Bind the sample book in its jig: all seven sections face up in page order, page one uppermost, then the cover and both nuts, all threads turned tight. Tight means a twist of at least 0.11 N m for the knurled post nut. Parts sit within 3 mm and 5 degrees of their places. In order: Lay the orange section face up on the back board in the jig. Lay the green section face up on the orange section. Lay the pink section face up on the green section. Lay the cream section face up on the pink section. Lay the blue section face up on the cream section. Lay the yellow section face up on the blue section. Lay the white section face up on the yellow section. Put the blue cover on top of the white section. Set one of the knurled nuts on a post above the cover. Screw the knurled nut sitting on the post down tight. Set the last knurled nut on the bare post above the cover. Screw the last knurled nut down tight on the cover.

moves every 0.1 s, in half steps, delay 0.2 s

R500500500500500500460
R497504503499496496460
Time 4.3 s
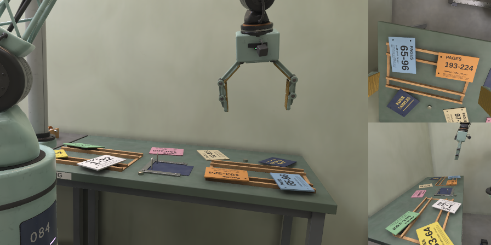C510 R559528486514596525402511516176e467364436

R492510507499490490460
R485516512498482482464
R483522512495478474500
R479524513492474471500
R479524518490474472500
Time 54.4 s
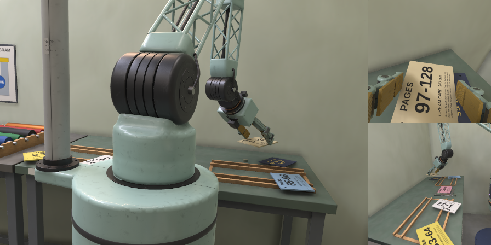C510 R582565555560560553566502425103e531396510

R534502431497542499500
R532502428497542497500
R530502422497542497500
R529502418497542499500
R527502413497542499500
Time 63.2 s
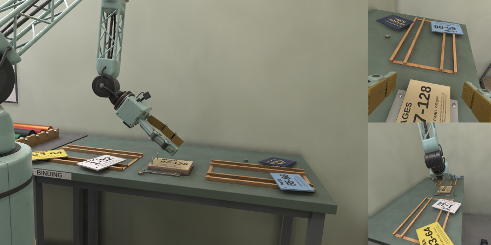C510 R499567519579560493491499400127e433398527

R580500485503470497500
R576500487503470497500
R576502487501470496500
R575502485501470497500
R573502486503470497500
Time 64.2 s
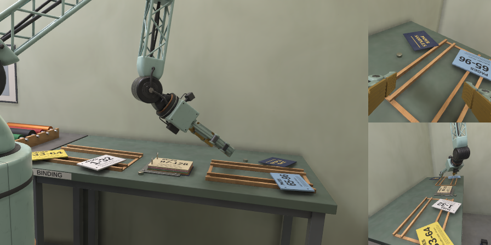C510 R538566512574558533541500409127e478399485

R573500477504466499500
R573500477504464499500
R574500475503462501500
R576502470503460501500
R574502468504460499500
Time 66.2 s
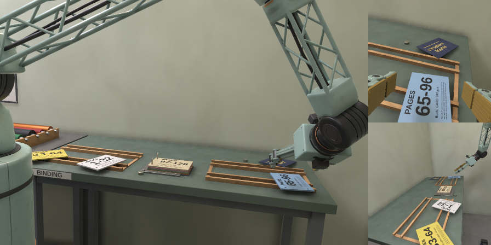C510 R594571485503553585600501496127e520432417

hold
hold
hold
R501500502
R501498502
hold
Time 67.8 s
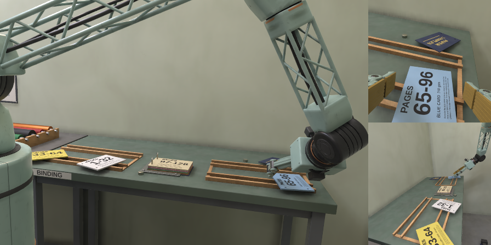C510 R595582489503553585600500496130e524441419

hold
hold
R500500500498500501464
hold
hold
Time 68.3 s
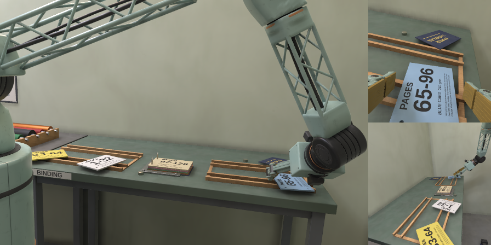C510 R595583489504553585600500496130e524441419

hold
hold
hold
hold
hold
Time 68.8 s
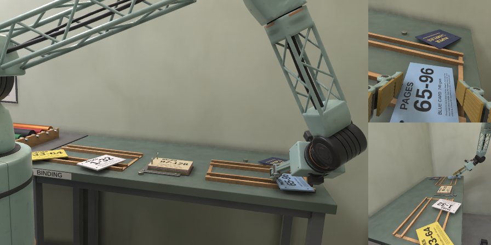C510 R595583489504553584600500496104e524441419

R500488500500502500500
R501466502500508500500
R501450504500516500500
R503450508500526500500
R505462509500534500500
R505472509500536500500
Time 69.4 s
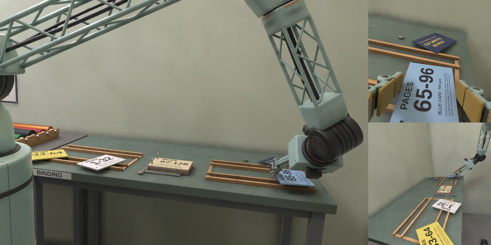C510 R595576490511553584599500487103e519431420

R503482509498536501500
R503488509498536501500
R504490507498538501500
R504492507500538500500
R505494509500538500500
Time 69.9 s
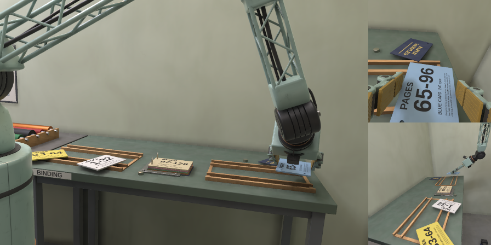C510 R596570492538553576590500456103e512418427

R505496509498538501500
R506498511498538501500
R505496509498538501500
R505500509498538501500
R505500509497538499500
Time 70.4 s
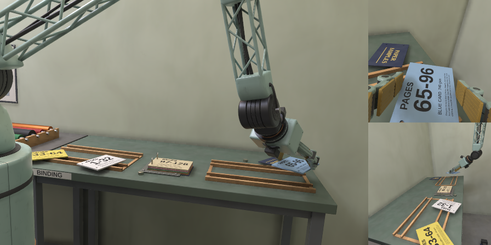C510 R598569494561553559570500428103e506412440

R506500511497540499500
R506498511499540498500
R506498511499540498500
R508498510497540499500
R506500511497540499500
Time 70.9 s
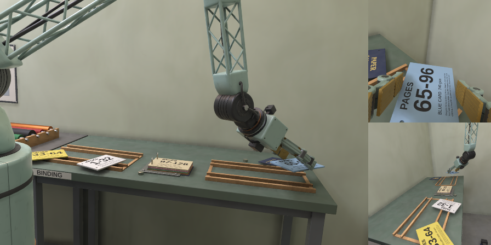C510 R599569496576554536543501410103e501411458

R506498511497540499500
R506498511497540499500
R506500513497542499500
R506500511499540498500
R506500511499536498500
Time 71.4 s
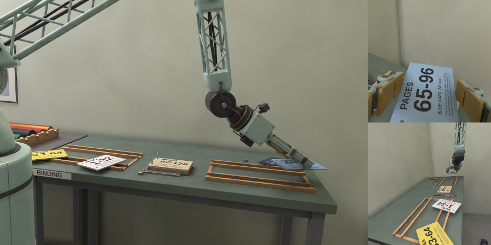C510 R600569497584554509510500401103e495412477

R505500509497530499500
R503504509497524499500
R503504508499516498500
hold
hold
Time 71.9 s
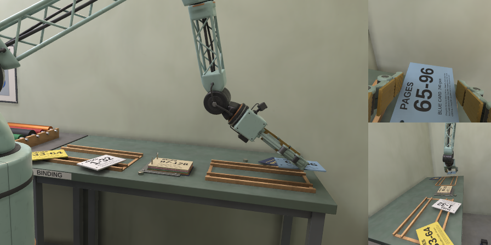C510 R600570499583554485483499401103e491416490

R503498501
hold
hold
hold
B500504500
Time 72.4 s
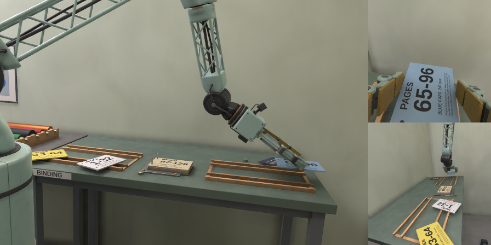C510 R601570499583553484482500402103e491416490

B498511500
B496521500
B495530500
B494538500
B493545500
B492552500
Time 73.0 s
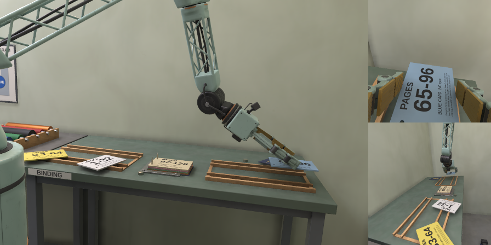C510 R591570501583553484482500402103e480416492

B490558500
B489562500
B490565500
B489568500
B488569500
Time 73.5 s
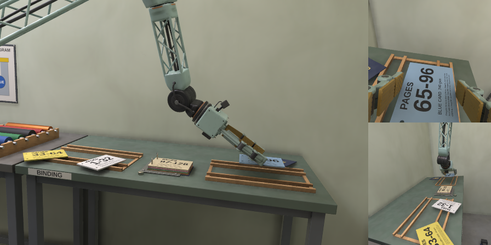C510 R562570507583553484482500402103e450416498

B489569500
B489568500
B489566500
B490563500
B490559500
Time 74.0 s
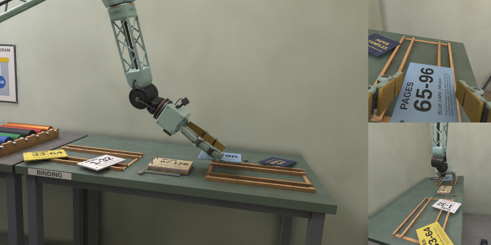C510 R527570513583553484481499402103e414416505

B491553500
B493547500
B494540500
B494532500
R502500499501500502500 B496523500
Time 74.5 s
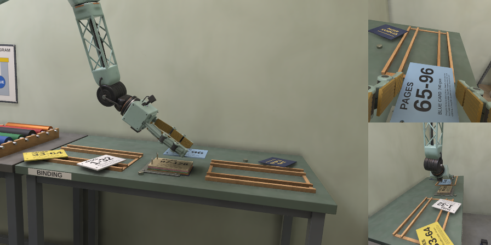C510 R499570519583553484482500402103e388416510

B498514500
B499506500
hold
hold
hold
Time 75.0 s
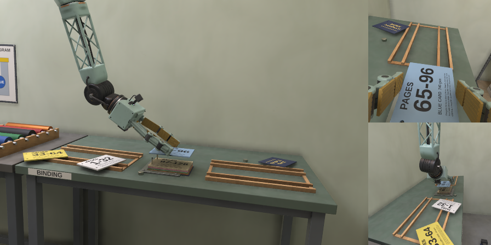C510 R490570520583554484481500402103e381416510

hold
hold
hold
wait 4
R496510501
R494520502
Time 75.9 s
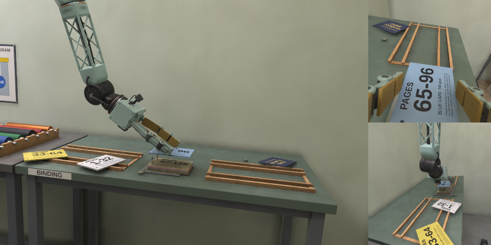C510 R490570520583554484481500402103e381416510

R496522501
R497518499
R499514498
R500512500
R500512500
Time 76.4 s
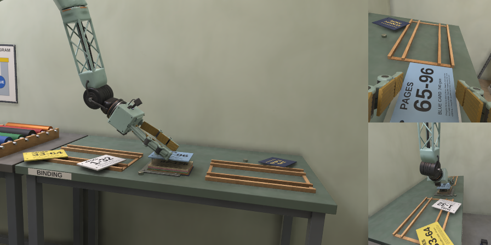C510 R489575520583554484482500402103e383419512

R500510500
R500506500
hold
hold
hold
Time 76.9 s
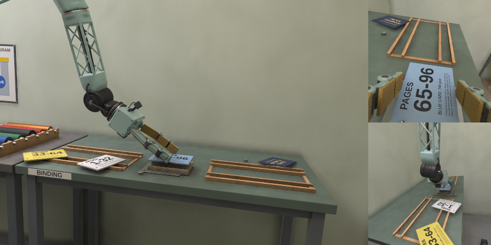C510 R489577520583554484481500402103e384421513

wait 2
R500510500
R500518500
R500522500499498498500
R498516501
R500508500
R500502500
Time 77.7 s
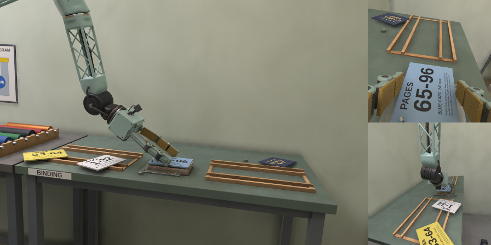C510 R489580520583553485482500402103e385424514

hold
R500500500
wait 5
R500502500500500500523
hold
hold
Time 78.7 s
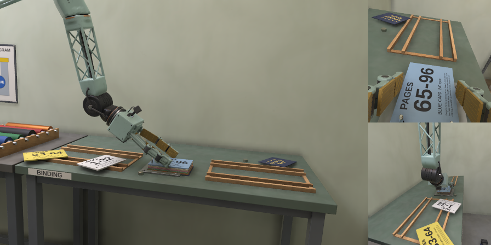C510 R489581520583553485482500402103e386424514

hold
hold
hold
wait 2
R496474499500498500540
R487450500500492500540
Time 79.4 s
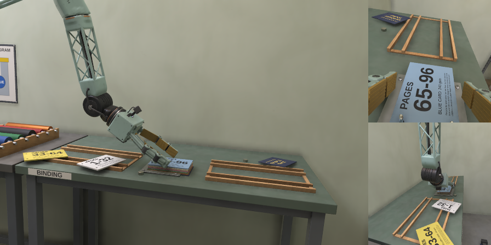C510 R489581520583553485482500402127e386424514

R465436502500480500540
R446448504501470502540
R434468504501464502529
R432486504501462502500
R432500506500460500500
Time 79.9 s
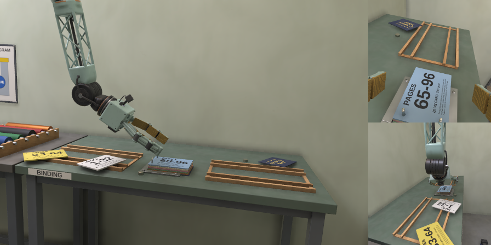C510 R479568521585553500501499400171e379410505

R430502505500458500500
R430502505501458502500
R430502505501458504500
R429502508501458504500
R428502506501458502500
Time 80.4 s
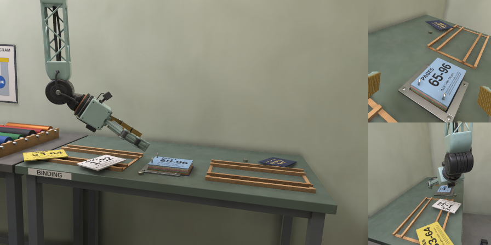C510 R461568522579554528535498406174e381405493

R428502506501458502500
R430504505501458504500
R430502505501456504500
R430502505501456504500
R429502503503456503500
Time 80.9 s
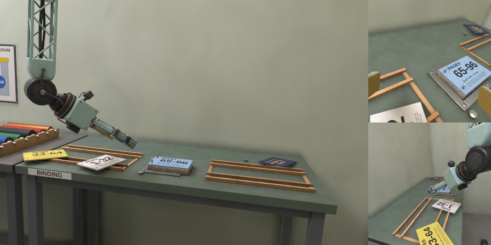C510 R443568524565555553565497424174e385403478

R428502506503456503500
R430502505501456504500
R430502505501456504500
R429502503501456504500
R429502503501456504500
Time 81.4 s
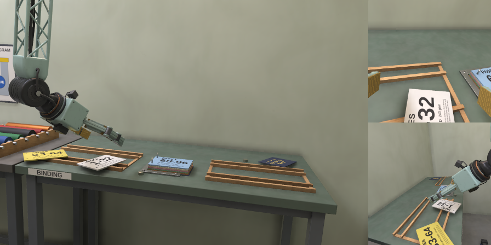C510 R424568525542556571587497451174e387403464

R429500503501458502500
R429502503501458502500
R427502504499458504500
R428502506499456504500
R430502505499456503500
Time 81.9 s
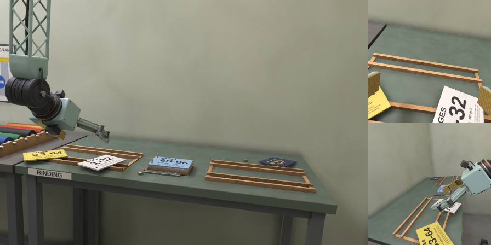C510 R406568526514557581599497484174e388402457

R429502503499458503500
R429502503499458504500
R429502503499458504500
R429504503499458503500
R429504503499458503500
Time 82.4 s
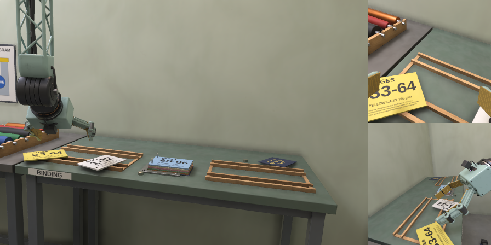C510 R387568527484558580598499520174e388402457

R436508505499462503500
R446514504499468503500
R459520503501476502500
R475522502501484502500
R487516500
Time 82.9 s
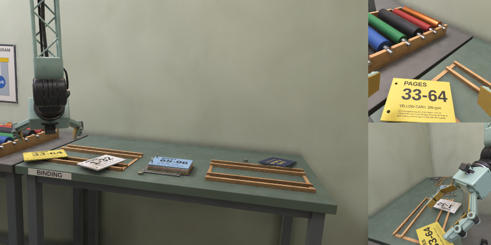C510 R372571527462558572588499548174e389405464

hold
R497500499500498500500
hold
hold
R498516507
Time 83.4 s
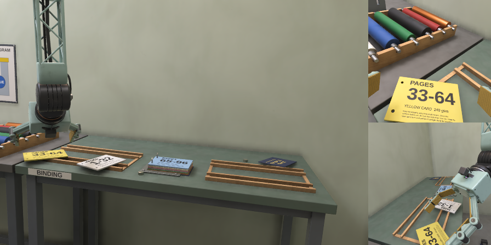C510 R370573527458557571586499551174e391407465

R494534515498500501500
R491548518
R492546513
R496538506
R499528503
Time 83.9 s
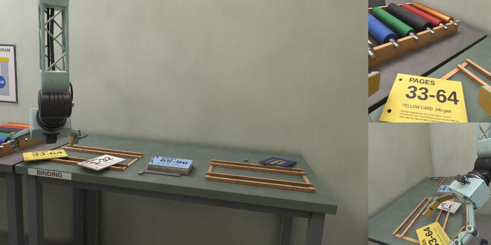C510 R369581530458557570586500552174e396415469

R500514500
hold
hold
hold
R500500500500500500465
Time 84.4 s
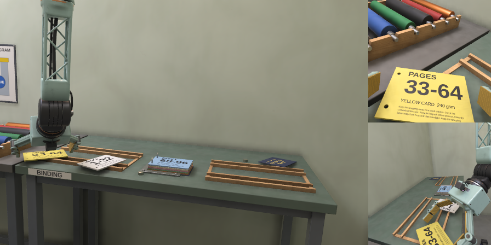C510 R369585531458558570586500551174e398418470

hold
hold
hold
hold
hold
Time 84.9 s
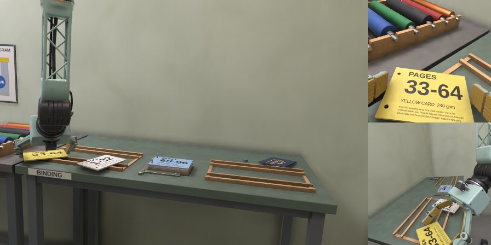C510 R368585531458558570586500551149e398418470

R500496500
R500474500
R504448501
R522426497500504500500
R545418495500508500500
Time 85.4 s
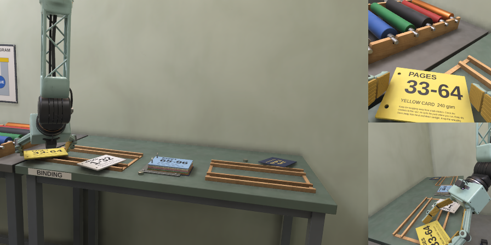C510 R369580531458558570586500551149e395413469

R576436493503512501500
R599464492503516501500
R611488492503518501500
R612494489502520499500
R613496491501522497500
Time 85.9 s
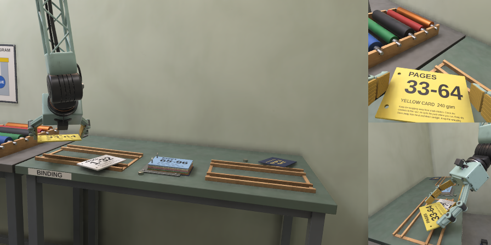C510 R389566529465558573591501542149e388403462

R615498490501522497500
R615498490501522497500
R615498490501524497500
R615498490501524497500
R614498488501524496500
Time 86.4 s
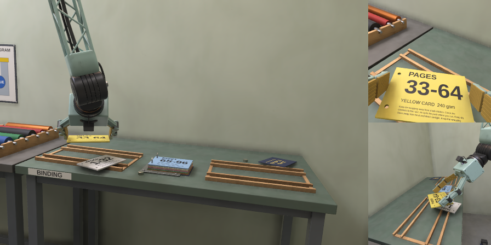C510 R418565526478558578596502526149e392407456

R615498490501522496500
R613498491501522497500
R615498490501524497500
R614498488501524496500
R614496488501524496500
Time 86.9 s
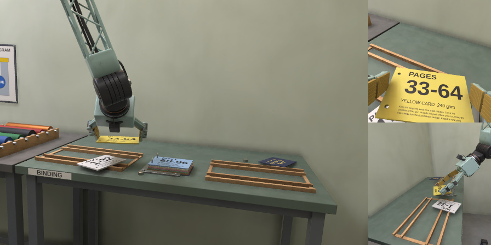C510 R447564524491558581600502510149e396412452

R615498490501524497500
R615498490501524497500
R613500491501522496500
R603504492501522496500
R590506492501520496500
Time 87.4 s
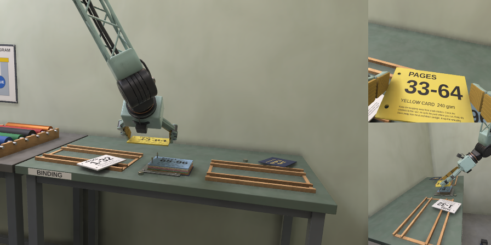C510 R477563521505558581600502493149e402419449

R565512493501516496500
R543518496501512496500
R521514499
hold
hold
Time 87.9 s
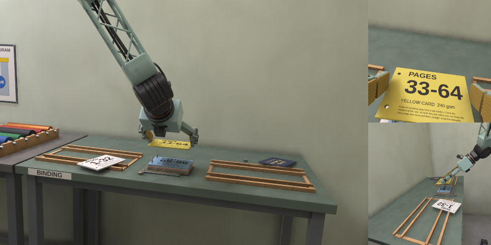C510 R492565520515558580598500482149e405425449

hold
R500502500
hold
R500512500
R500530500501500502500
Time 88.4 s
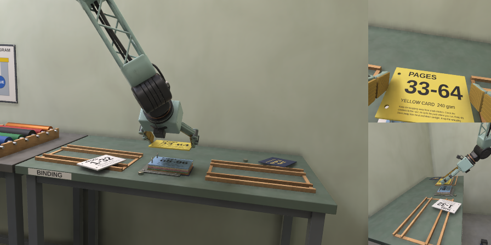C510 R492566520515558580598499482149e405425449

R500544500
R500542500
R500530500500500500500
R500522500
R500518500
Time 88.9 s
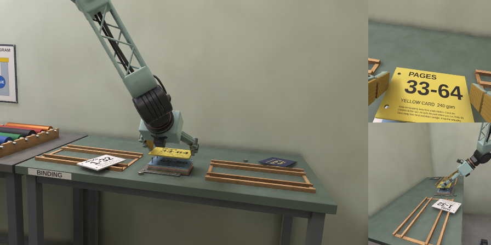C510 R492574520514557581598501482149e409431449

R500514500
R500512500
R500512500
R499508498
hold
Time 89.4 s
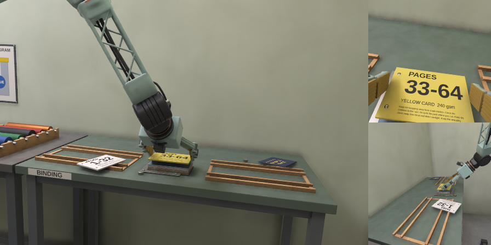C510 R492578520514558580598501482149e410434449

hold
R500500500
hold
R500504500
R499512503
R499516503
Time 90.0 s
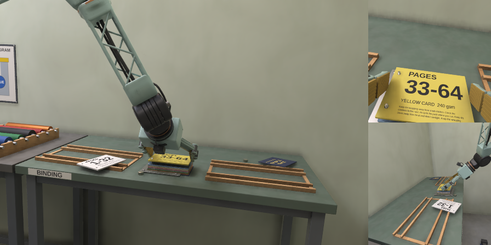C510 R492579520514558580598501482149e411434449

hold
hold
hold
hold
R500500500500498500523
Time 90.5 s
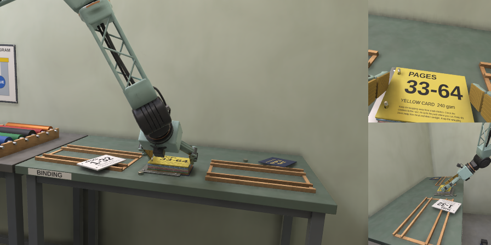C510 R492581520514558580598501482149e411436450

hold
R500500500500500500500
hold
hold
hold
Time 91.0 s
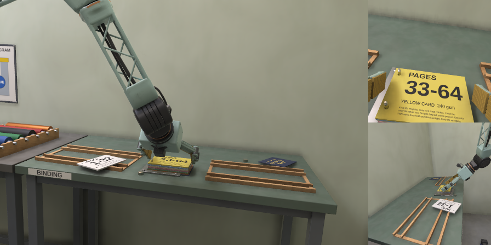C510 R492581520514558580598501482172e411436450

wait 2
R496476499
R487452498500502500500
R460436495500506500500
R432442494500510500500
R406462492500512500500
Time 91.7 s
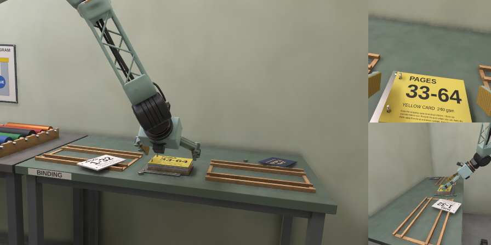C510 R490574520515558580598500481172e407428449

R395484489500512500500
R391498491501512502500
R389500490501510502500
R389500490501510504500
R391500491501510504500
